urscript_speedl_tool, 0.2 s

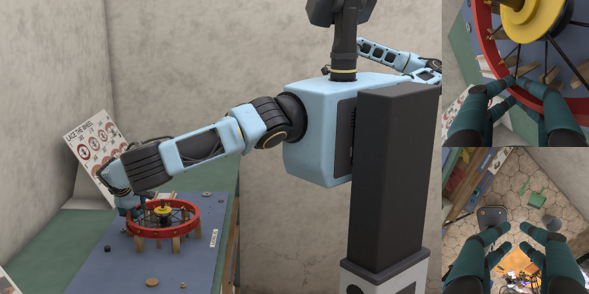R 401 350 1557, 0 100 0, 80 0 59, 13, tips 19 -14 131, 19 15 131, -19 15 131, -19 -14 131. L -270 599 1306, 12 76 64, -24 65 -72, 0, tips 18 7 129, 19 -8 129, -19 -5 128, -19 6 128. Base. Camera 683, -1 30 95, 100 2 0

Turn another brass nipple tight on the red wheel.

speedl(in_tool([0.000, 0.000, 0.000, 0.00, 0.00, 0.00]), a=5) # right
rq_move(226) # right
set_thumb([0.000, 0.000, 0.000]) # right
set_index([0.000, 0.000, 0.000]) # right
set_middle([0.000, 0.000, 0.000]) # right
set_ring([0.000, 0.000, 0.000]) # right
speedl(in_tool([-0.001, 0.002, 0.000, 0.21, 0.00, -0.13]), a=5) # left
rq_move(254) # left
set_thumb([0.000, 0.000, 0.000]) # left
set_index([0.000, 0.000, 0.000]) # left
set_middle([0.000, 0.000, 0.000]) # left
set_ring([0.000, 0.000, 0.000]) # left
set_base([0.000, 0.000, 0.00])
